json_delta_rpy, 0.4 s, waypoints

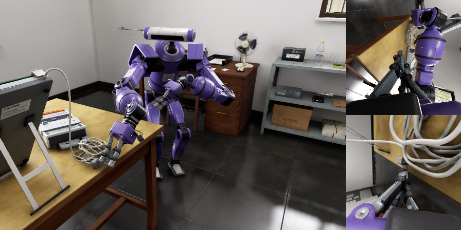R 921 -484 794, 53 -59 -62, -41 46 -79, 0. L 587 -204 887, 40 -82 -41, 36 -27 89, 0. Camera 1815 -474 1376, -88 26 -40, 28 96 1

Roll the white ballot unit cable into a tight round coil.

{"right": {"position": {"x": -3.3, "y": -20.4, "z": -0.5}, "rotation": {"roll": -0.1, "pitch": -0.1, "yaw": -1.1}, "grip": 0.01}, "left": {"position": {"x": -0.1, "y": -0.1, "z": 0.1}}}
